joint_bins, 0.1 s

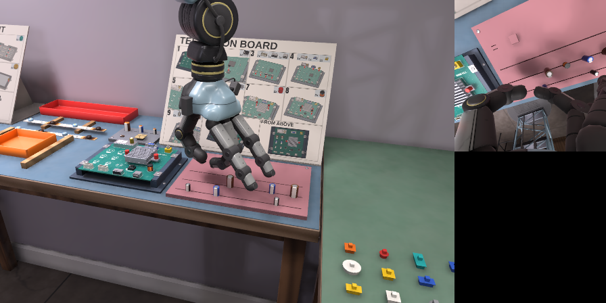R joints 12 41 -22 113 29 31 64, 582 -294 51, 0 0 -100, -48 -88 0, 12, tips 0 -18 157, 30 124 157, 0 17 160, -30 125 157. Torso joints 527. Camera -27 -426 379, 89 14 -43, 16 -99 2

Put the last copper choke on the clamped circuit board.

128 132 120 123 135 132 147 20 128 128 128 128 128 128 128 128 128 128 128 128 128
